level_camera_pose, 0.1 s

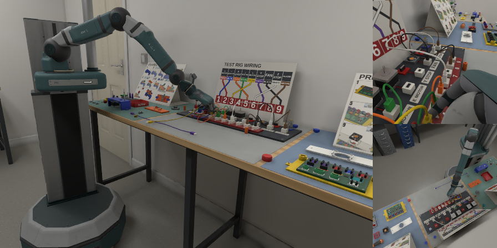R 130 243 1103, 41 79 47, 68 7 -73, 3, tips 15 35 124, 15 60 126, 7 45 63. Base. Camera 297, 1 27 96, 100 -3 0
R532561526541579547568507427003t500500500i500500500m500500500 B500500500

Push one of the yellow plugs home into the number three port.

R532562526540579546568508427000t504533484i507466482m500500501
